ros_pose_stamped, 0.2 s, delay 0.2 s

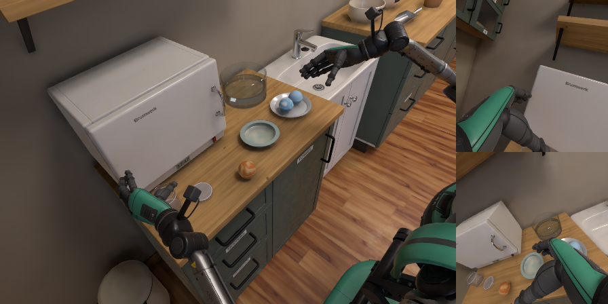R 545 -142 265, 21 84 -50, 93 -32 -16, 96, tips 15 -12 123, 21 106 124, 4 106 125, -13 107 122, -28 104 102. L 654 410 207, 77 -52 -38, -64 -64 -42, 96, tips 15 12 123, 21 -106 124, 4 -106 125, -13 -107 122, -28 -104 102. Camera 174 521 727, 55 -42 -72, -70 -71 -11
right_pose: {position: {x: 0.5445, y: -0.1418, z: 0.2649}, orientation: {x: -0.729, y: -0.470, z: -0.362, w: 0.342}}
right_gripper: {position: 0.0960}
right_thumb: {thumb_x: 0.0150, thumb_y: -0.0120, thumb_z: 0.1231}
right_index: {index_x: 0.0211, index_y: 0.1056, index_z: 0.1242}
right_middle: {middle_x: 0.0040, middle_y: 0.1063, middle_z: 0.1253}
right_ring: {ring_x: -0.0125, ring_y: 0.1067, ring_z: 0.1216}
right_little: {little_x: -0.0281, little_y: 0.1044, little_z: 0.1022}
left_pose: {position: {x: 0.6539, y: 0.4097, z: 0.2066}, orientation: {x: 0.715, y: -0.422, z: 0.557, w: 0.033}}
left_gripper: {position: 0.0960}
left_thumb: {thumb_x: 0.0150, thumb_y: 0.0120, thumb_z: 0.1231}
left_index: {index_x: 0.0211, index_y: -0.1057, index_z: 0.1242}
left_middle: {middle_x: 0.0040, middle_y: -0.1063, middle_z: 0.1253}
left_ring: {ring_x: -0.0125, ring_y: -0.1069, ring_z: 0.1215}
left_little: {little_x: -0.0281, little_y: -0.1044, little_z: 0.1022}

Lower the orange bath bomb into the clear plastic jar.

right_pose: {position: {x: 0.5443, y: -0.1420, z: 0.2649}, orientation: {x: -0.729, y: -0.470, z: -0.362, w: 0.343}}
left_pose: {position: {x: 0.6627, y: 0.4277, z: 0.1503}, orientation: {x: 0.767, y: -0.248, z: 0.565, w: 0.177}}
left_thumb: {thumb_x: 0.0150, thumb_y: 0.0119, thumb_z: 0.1231}
left_index: {index_x: 0.0211, index_y: -0.1056, index_z: 0.1242}
left_middle: {middle_x: 0.0040, middle_y: -0.1062, middle_z: 0.1253}
left_ring: {ring_x: -0.0126, ring_y: -0.1069, ring_z: 0.1215}
